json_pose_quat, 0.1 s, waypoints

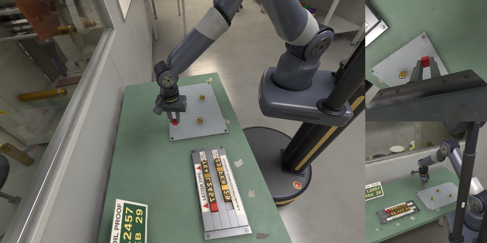R 504 303 61, 0 0 -100, 99 15 0, 20. Base. Camera 280 733 594, 27 -60 -75, -95 -30 -10
{"arm": {"position": [0.504, 0.303, 0.061], "rotation": [0.001, 0.651, 0.759, 0.001], "gripper": 0.020}, "base": [0.000, 0.000, 0.000]}

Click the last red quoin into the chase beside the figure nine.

{"arm": {"position": [0.429, 0.377, 0.066], "rotation": [0.002, 0.652, 0.758, 0.001], "gripper": 0.000}}
